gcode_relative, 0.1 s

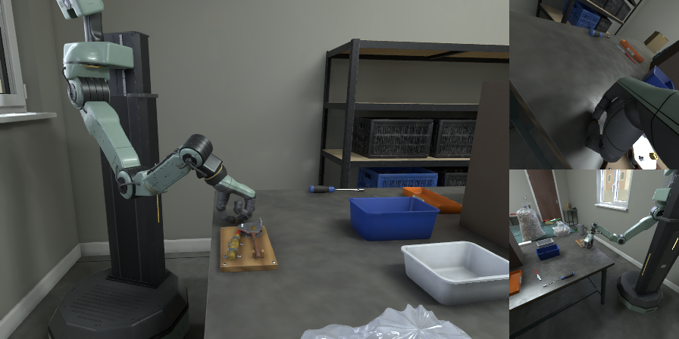R 231 626 2, 0 0 -100, -66 75 0, 0, tips 22 44 129, 25 68 131, 8 54 76, -14 51 68. Base. Camera 1058 904 361, -94 -26 -22, -26 96 1

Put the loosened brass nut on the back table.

G91 G1 X0.2 Y0.2 Z-1.5
